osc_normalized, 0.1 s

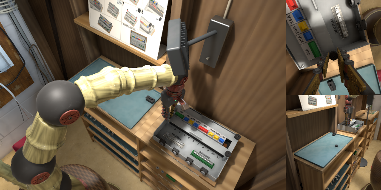R 554 -200 106, -1 1 -100, -91 41 1, 22. Base. Camera 65 -386 919, 51 35 -79, 55 -84 -1

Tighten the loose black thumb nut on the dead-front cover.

[0.000, 0.000, 0.000, -0.003, 0.001, -0.301, 0.80, 0.000, 0.000, 0.000]
